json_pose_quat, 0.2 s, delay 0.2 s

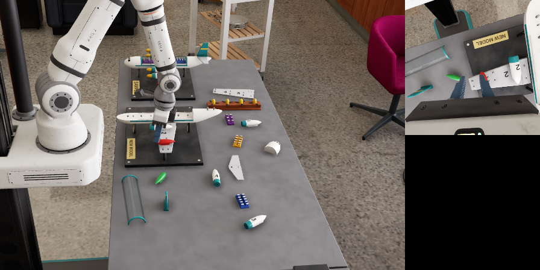R 353 106 133, -16 5 -99, 20 98 1, 32. Base. Camera 288 -1293 1073, 13 82 -55, 99 -12 5
{"arm": {"position": [0.353, 0.106, 0.133], "rotation": [0.082, -0.098, -0.992, -0.016], "gripper": 0.032}, "base": [0.000, 0.000, 0.000]}

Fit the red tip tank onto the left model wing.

{"arm": {"position": [0.376, 0.135, 0.120], "rotation": [-0.001, 0.022, -1.000, 0.000]}}
